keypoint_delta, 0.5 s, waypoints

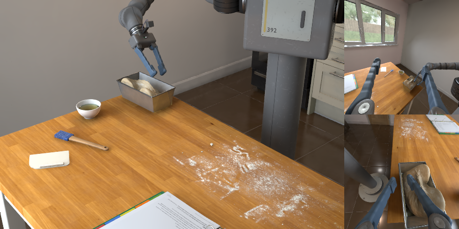R -62 789 1805, 43 66 -62, -71 -18 -68, 33. L 264 398 1576, -100 7 4, 4 4 100, 124. Camera 899, 0 48 88, 100 1 0

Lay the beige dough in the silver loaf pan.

R501541500495498495503501504
